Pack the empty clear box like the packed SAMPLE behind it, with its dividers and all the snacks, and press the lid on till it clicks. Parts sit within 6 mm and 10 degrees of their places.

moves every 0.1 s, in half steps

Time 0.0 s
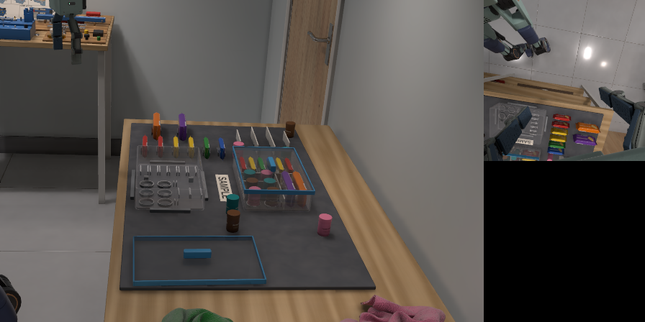C524 R392634698499600500448500585138e376525622

hold
B501501499
B503504497
B505508494
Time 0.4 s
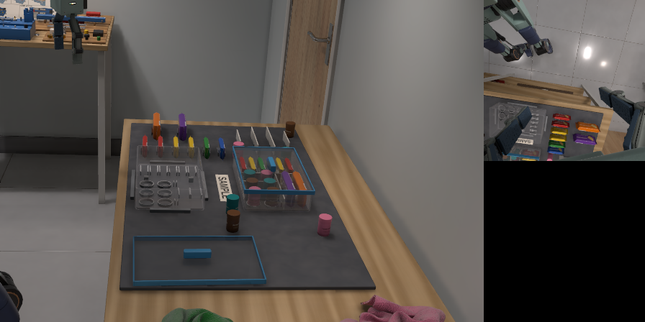C524 R393634699499600500448500586138e376525622

B508512491
B511515488
B513518486
B515522483
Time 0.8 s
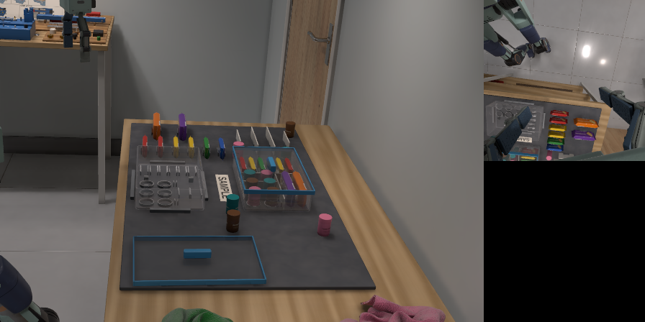C524 R397634706499600500452500587138e378525629

B517526480
B519528478
B522530477
B523531475
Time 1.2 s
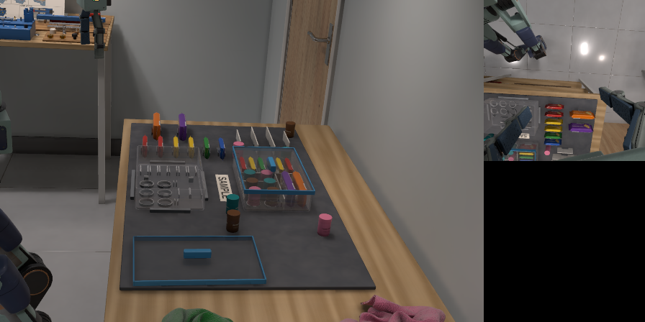C524 R406634718499600500458500591138e381525642

B524534473
B525535473
B526536472
B527537471
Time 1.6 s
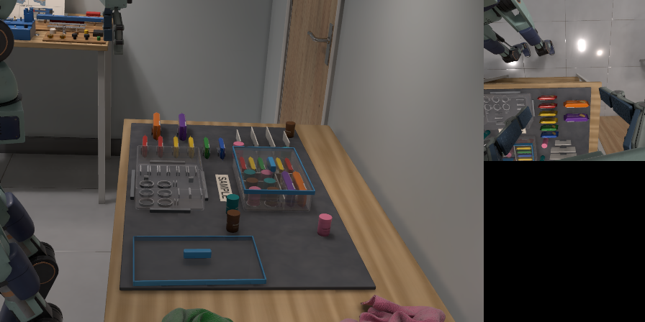C524 R419634732499600500466500594138e387525658

B526537471
B526537471
B526537470
B526536472
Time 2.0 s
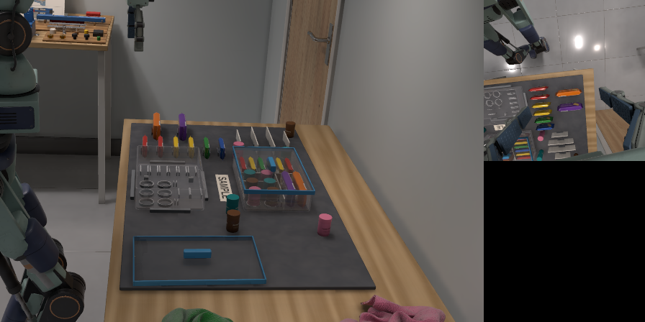C524 R433634745499600500474500597138e395525674

B525534473
B524533474
B522531476
B519528478
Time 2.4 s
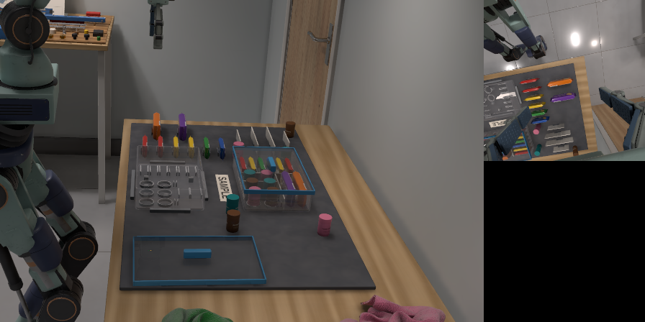C524 R446634756499600500482500598138e403525688

B517525480
B515522483
B514519485
B511515488
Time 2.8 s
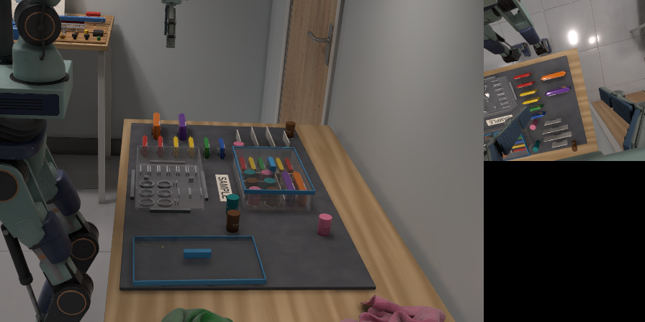C524 R454634761499600500486500599138e409525697

B508512491
B505508494
B503505496
hold
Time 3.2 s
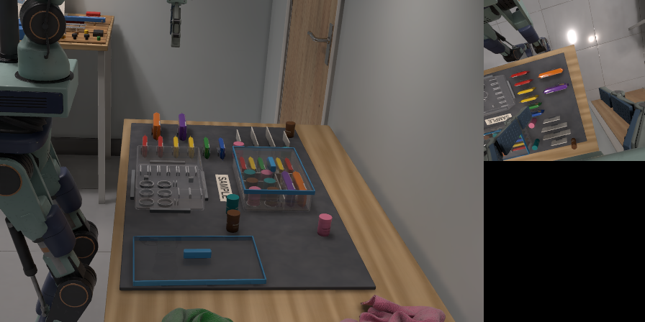C524 R458634764499600500489500599138e412525701

hold
hold
R523512494500512500460
R546524486500526500460
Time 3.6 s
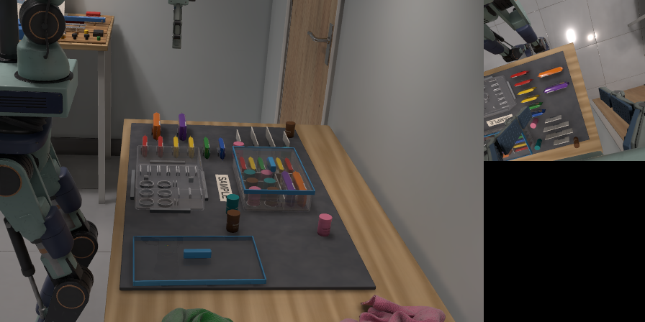C524 R461636763499600500495500600135e413525701

R559530482500534500460
R561530482500534500460
R564532481500536500460
R564532481501536498460
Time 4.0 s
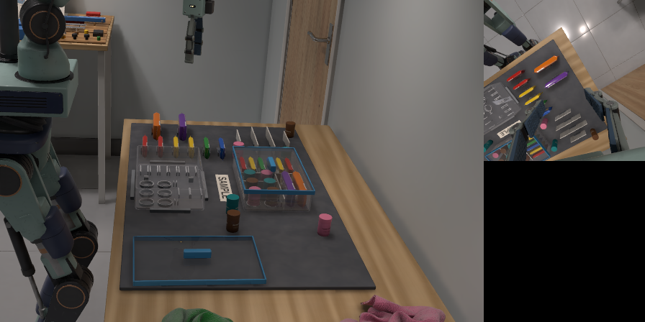C524 R475643758499600500522500598082e421530703

R564532481501536498460
R561530482501536498460
R563532483501536498460
R561532482501534498472
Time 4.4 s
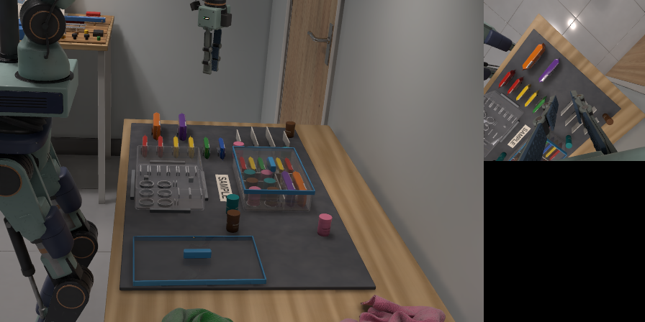C524 R489650755499600500548500588024e430535705

R564532481501536498500
R563532483500536500500
R561532482498536499500
R561530482499534498500
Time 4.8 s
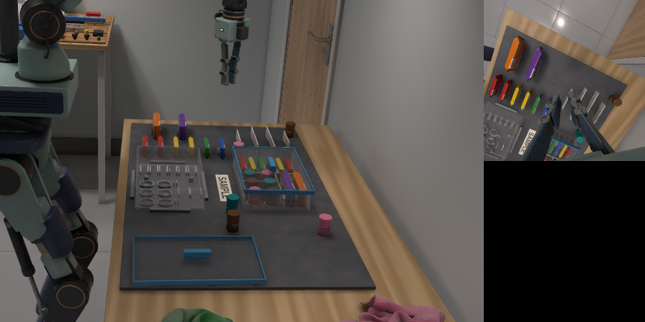C524 R501656751499600500568501574017e439543708

R562530480501536498500
R564532481501536498500
R564532481501536498500
R561532482501536498500
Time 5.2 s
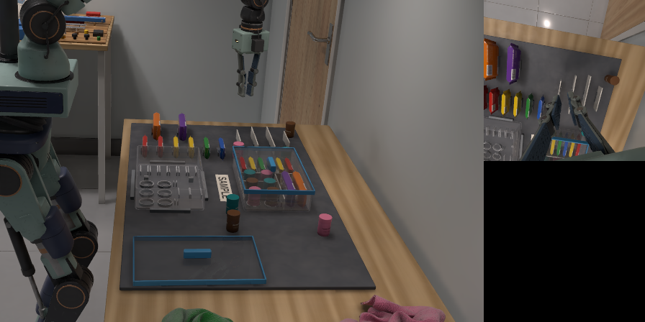C524 R517664746499600500587501549017e447553710

R562536480501536498500
R564540481499536498500
R565548483499536498500
R561554484501534498500
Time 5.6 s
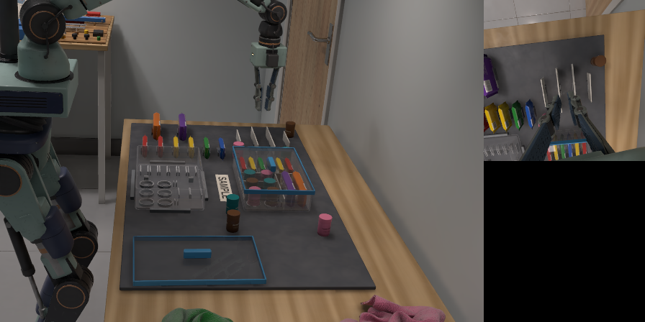C524 R531674742499600500597501524017e455566712

R550564485501528498500
R534566489501518498500
R518544495501510498500
hold
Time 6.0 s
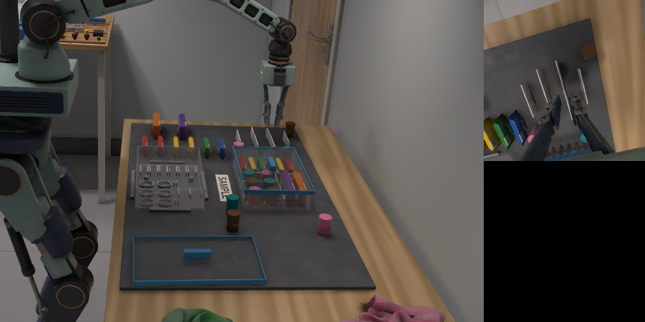C524 R537685740499600500599501511017e461580713

hold
hold
R499526504e503512497
R498552506e509530498
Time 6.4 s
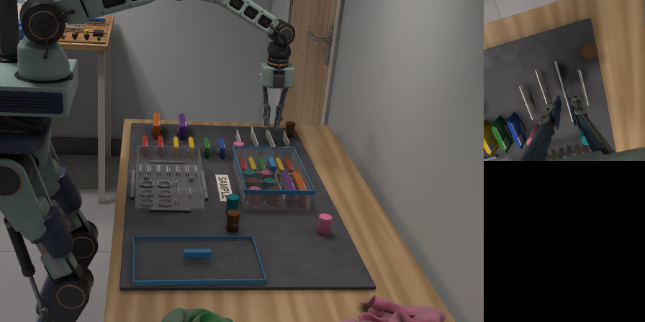C524 R537688741500600500599500511017e462581713

R499556504
R499542502
R498524499
R500508500
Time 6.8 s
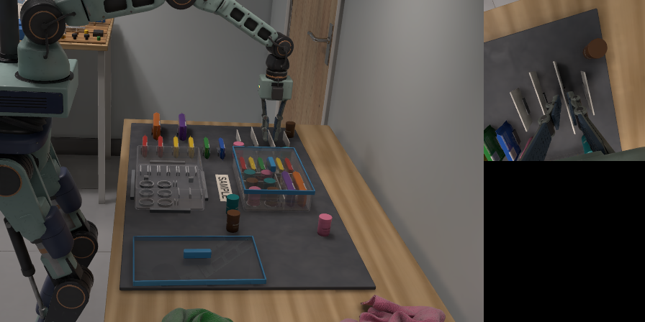C524 R537696741500600500599500511017e463587713

hold
R500498500500498500482
hold
R500500500
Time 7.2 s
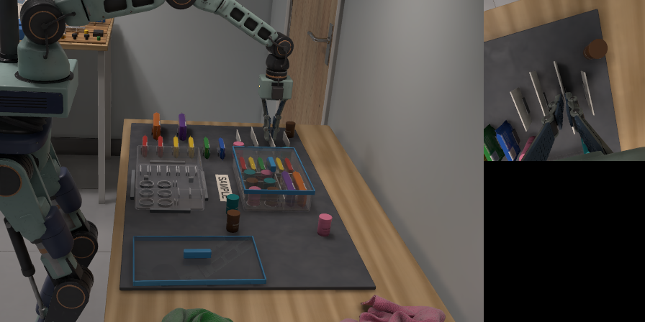C524 R537696741500600500599500512003e463587713

hold
hold
hold
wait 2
R498486499
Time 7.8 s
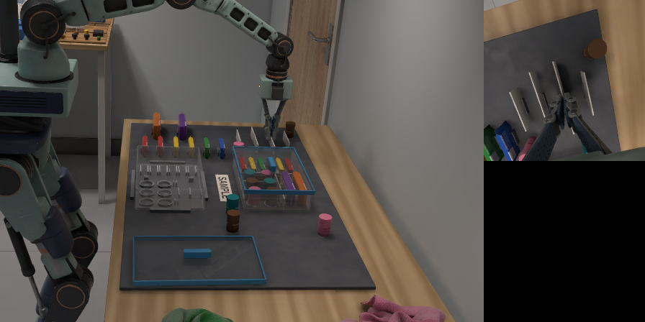C524 R537696741500600500599500512002e463587713

R498468499
R499434502500500500500
R497412497500498500500
R477420472500488500500
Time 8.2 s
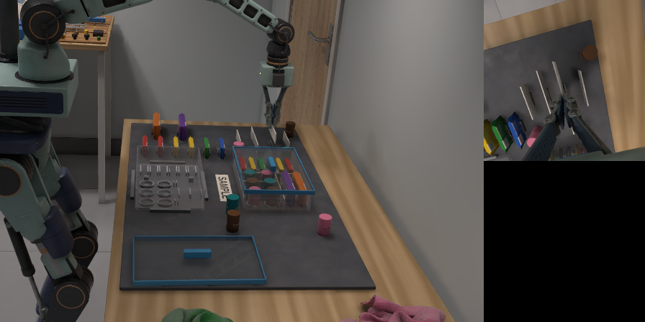C524 R536683741500600500599500513002e461578712

R453448447500476500500
R439470430499468502500
R434484427499464502500
R432494426499464502500
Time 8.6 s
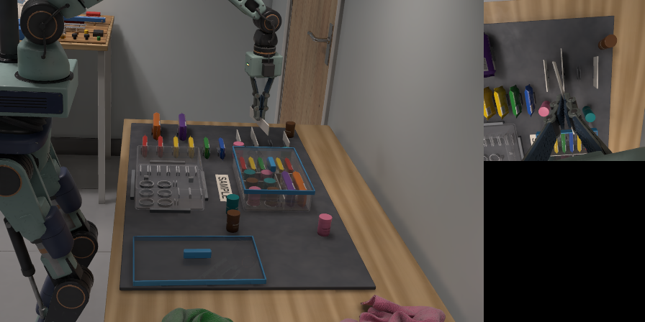C524 R524675727501600500594499535002e453558703

R434498427499466504500
R434500427499464504500
R434500427499464502500
R432500426499464502500e468458445
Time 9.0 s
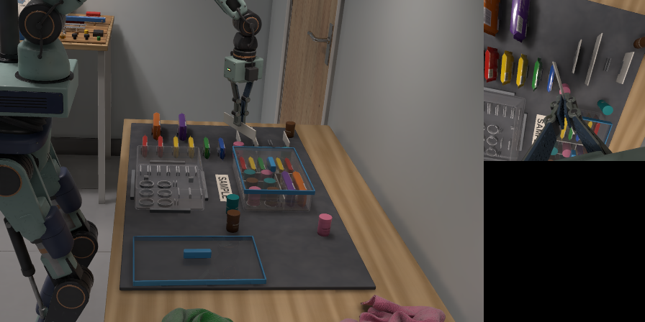C524 R510675711501600500581499559002e446547692

R432500426499464502500e468464445
R432500426499464502500e464466450
R434498427499466502500e464470452
R434498427499466502500
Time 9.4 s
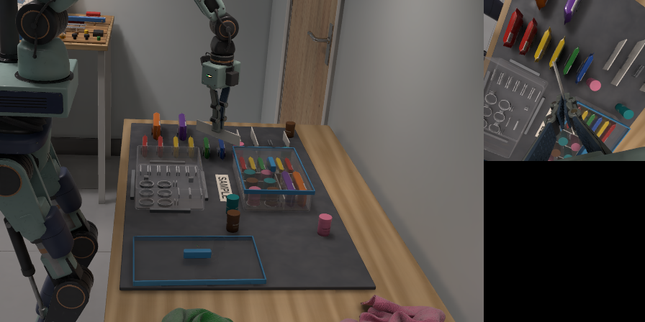C524 R495675695501600500562499578002e438539681

R432500426499464502500
R433500429499464502500
R434502427499464502500
R434502427499464502500
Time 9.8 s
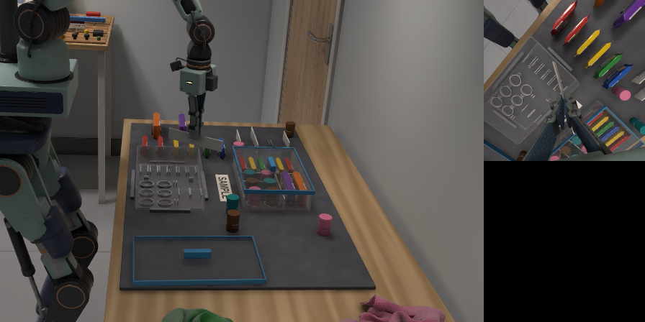C524 R480675678500600500538500592002e429533671

R434504427499464502500
R440510435500468500500
R449516446500474500500
R472512469498484501500
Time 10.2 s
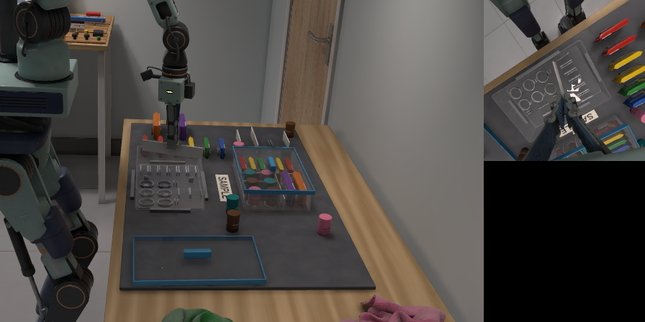C524 R466677664500600501515499599002e422531662

R492504491
R500500500
hold
hold
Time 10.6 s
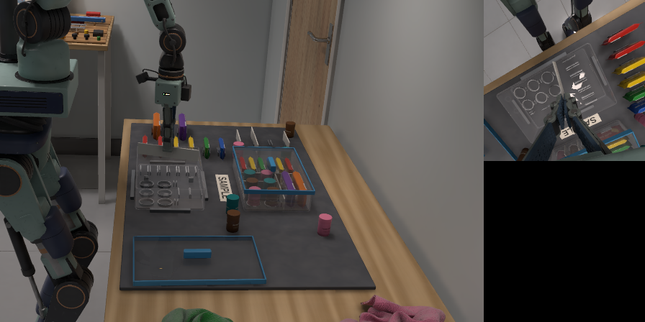C524 R465678663500600500512500599002e422531662

R505506497
R507512496500502500500
R505518497
R500522500500498500500
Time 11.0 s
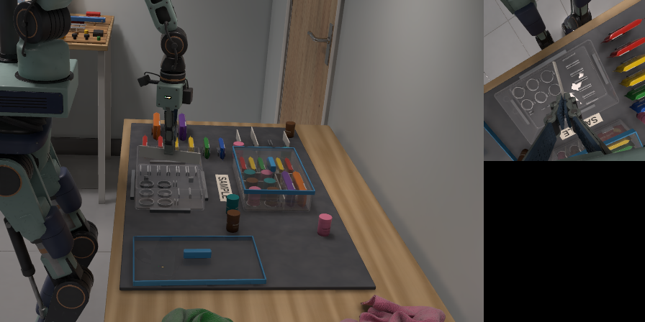C524 R466680662500600500513500599002e425533662

R500526500500486500500
R500528500500474500500
R500528500500468500500
R499526502501470498500
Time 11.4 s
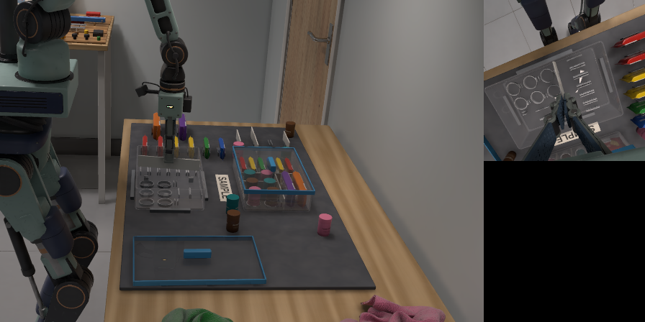C524 R466686662499600500496500600002e430537660

R500524500500482500500
R500524500
R500524500500500500500
R498524499
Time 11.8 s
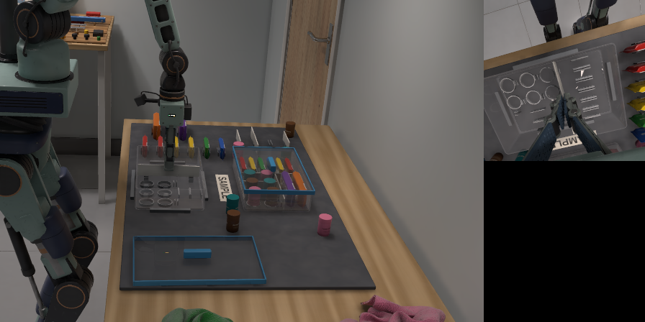C524 R466692662499600500488500599002e434540659

R500520500
R500514500
R500506500
R500502500
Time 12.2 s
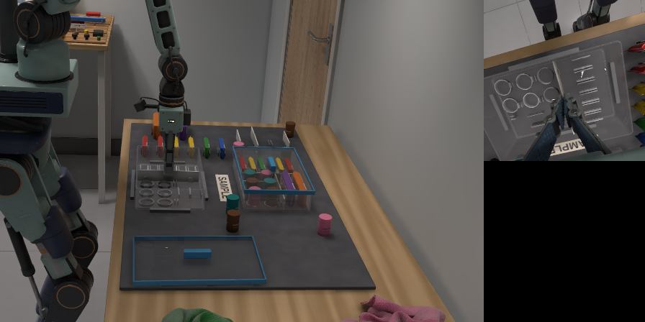C524 R466695662500600500489500599002e437542659

hold
hold
R500500500500500500510
R500500500500500500504
R500492500
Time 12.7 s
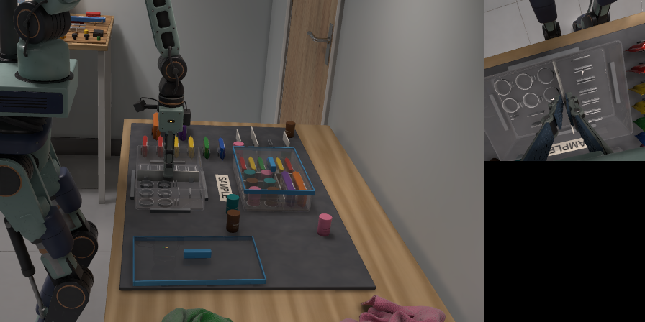C524 R466695662500600500489500599015e437542659

R500480500
R500458500
R500432500
R511432513500508500508
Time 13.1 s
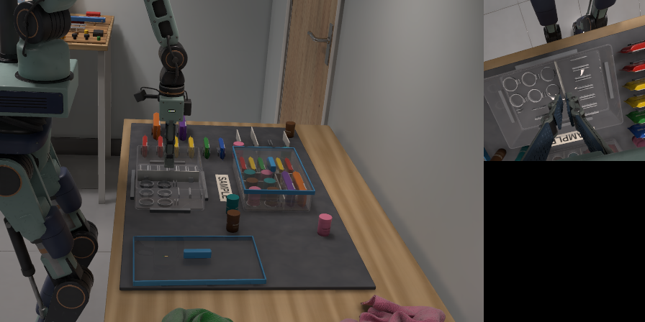C524 R466686662500600500489500599010e429536659

R530458540500524500500e486484521
R545486561499534502500
R550496564501538502500
R550498566502538501500
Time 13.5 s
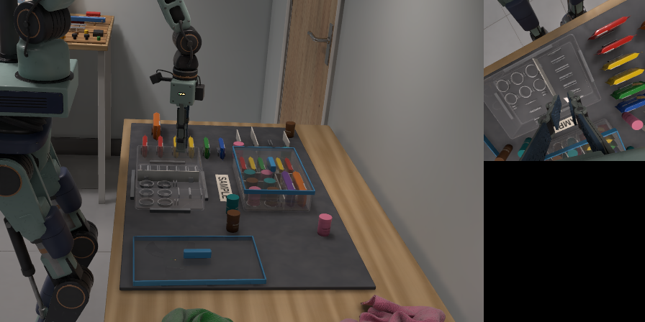C524 R475680673499600500512500599018e430535666

R548498564501538498500
R550500566501538498500
R550500564500538500500
R549500562500536500500
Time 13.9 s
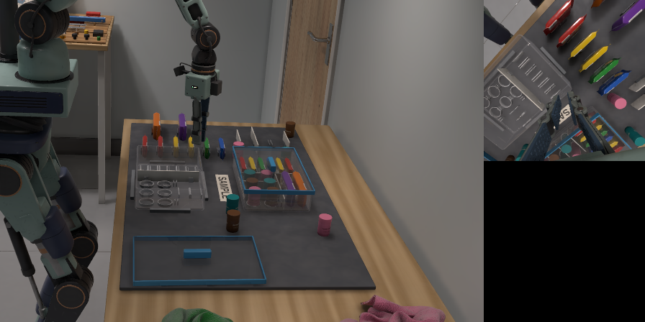C524 R484680686499600500536500593018e437538676

R550500564501536498500
R548500564501538498500
R548500564501538498500
R550500564501538498500
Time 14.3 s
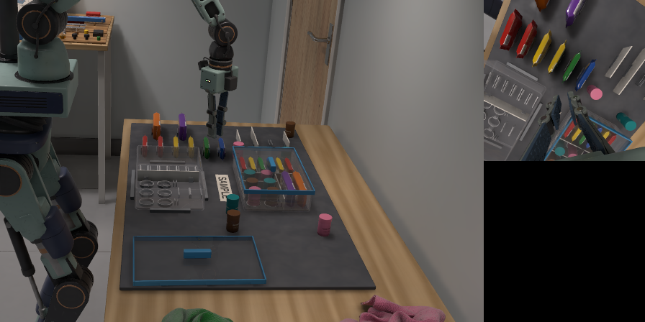C524 R495679700499600500562500579018e442542686

R548500564500536500500
R546502563500536500500
R548502564501538498500
R550500564501538498500
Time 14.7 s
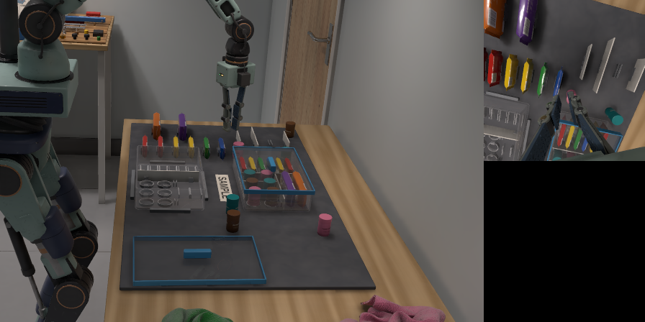C524 R507680717499600500584501555018e447549697

R549500562501536498500e520534539
R550504564501538498500e521540542
R550508566501538498500e521544543
R546514563501536498500
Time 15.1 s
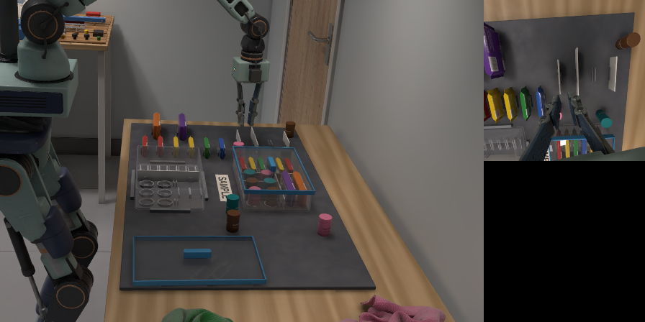C524 R517680729499600500595501532018e452558706

R542522556501532498500
R530522540501522498500
R513510518501510498500
hold
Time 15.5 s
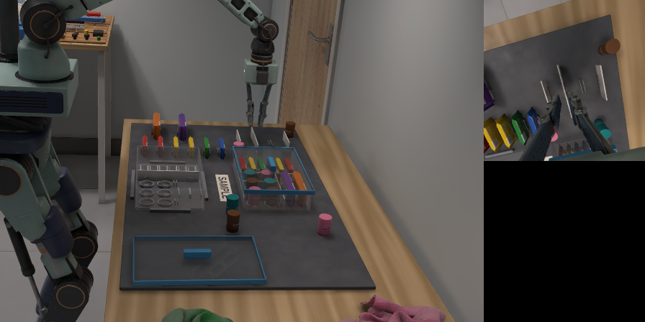C524 R524684740499600500599501512018e456567713

R501498498
hold
R500516500
R500542500
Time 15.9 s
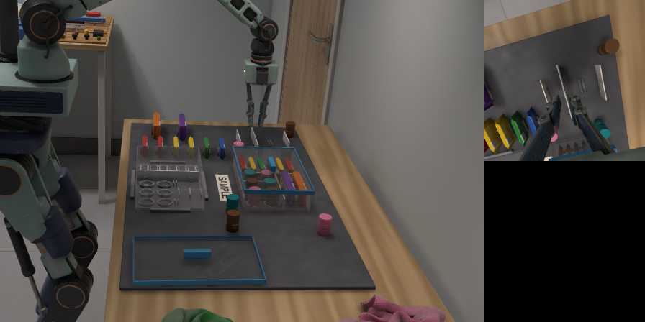C524 R524684740500600500599500512018e456567713

R502556501
R500550500
R500534500
R500514500
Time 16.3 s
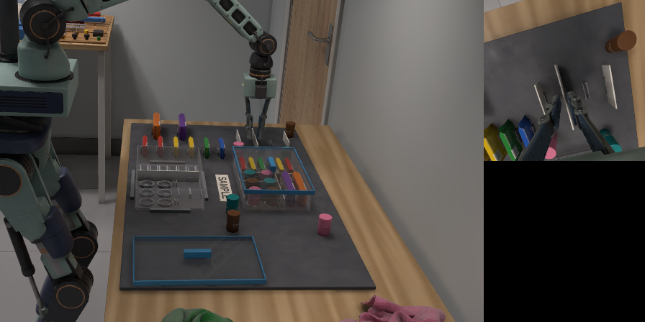C524 R525696740500600500599500512018e458574714

hold
hold
R500498500500500500482
hold
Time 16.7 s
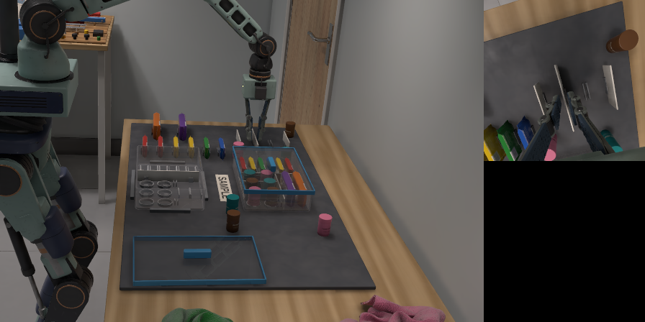C524 R524696739500600500599500512017e458574714

hold
hold
hold
hold
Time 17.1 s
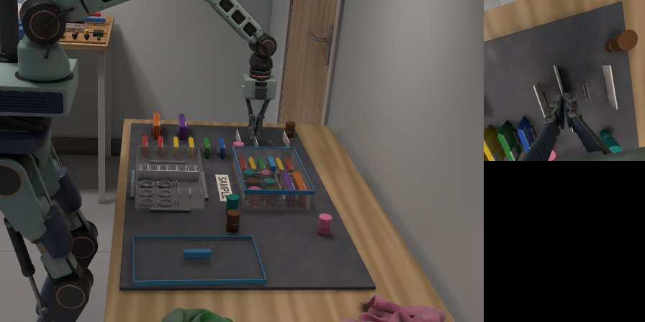C524 R525696739500600500599500512002e458574714

hold
hold
R500486500
R500468500
R500436500
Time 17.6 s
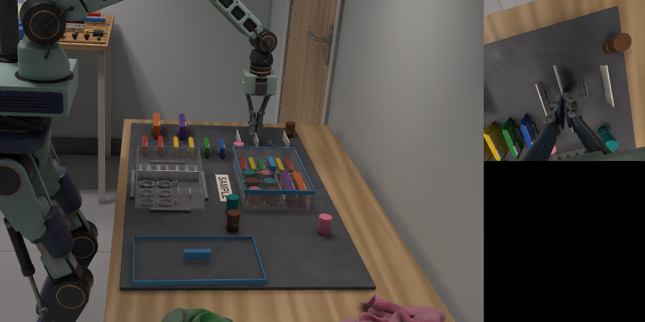C524 R525693740500600500599500512002e458572714

R497414495
R482424468
R466448438
R457470417
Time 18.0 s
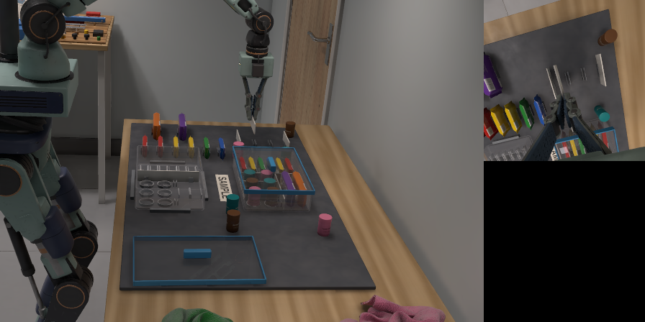C524 R519676730501600501599499512002e451558709

R453486411
R451494411e477456450
R449496408e475460449
R449498408e476464454
